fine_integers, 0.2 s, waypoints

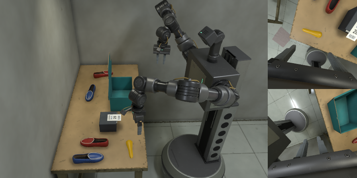R 331 -171 344, 0 0 -100, 94 -33 0, 32. L 587 238 192, 0 0 -100, 0 -100 0, 110. Base. Camera 805 1138 1158, -17 -78 -61, -98 21 1
33093,-17103,34385,25589,18200,36,3159,58712,23784,19179,-31416,-6,17,11000,0,0,0

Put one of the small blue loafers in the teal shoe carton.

32983,-17058,34410,25556,18233,40,3159,58658,23800,19218,-31417,-5,7,11000,47,0,0
